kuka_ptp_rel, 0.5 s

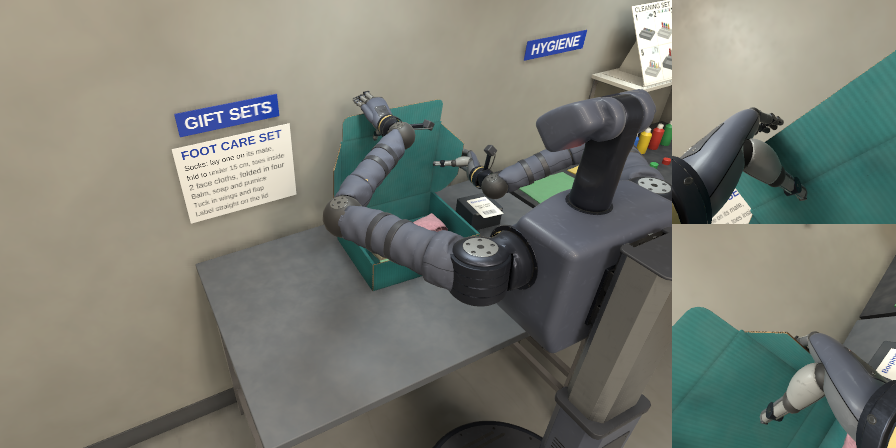R joints 92 40 -117 109 -11 -76 -158, 668 -150 1090, 84 53 -7, 53 -85 0, 96, tips 16 -13 123, 21 97 126, 4 106 125, -13 107 122, -28 105 102. L joints 85 26 -74 87 4 -58 73, 758 68 1232, 79 -5 -61, -61 5 -79, 96, tips 15 12 123, 21 -106 124, 4 -106 125, -13 -107 122, -28 -105 102. Torso joints 720. Base. Camera -423 731 1809, 74 -33 -58, -43 -90 -3

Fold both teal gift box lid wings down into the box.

R: GRIP(95.7)
R: SET_index({index_x 0.1, index_y -1.0, index_z 0.9})
L: PTP_REL {A1 -1.36, A2 -0.23, A3 -0.10, A4 -0.65, A5 -1.66, A6 0.81, A7 0.85}
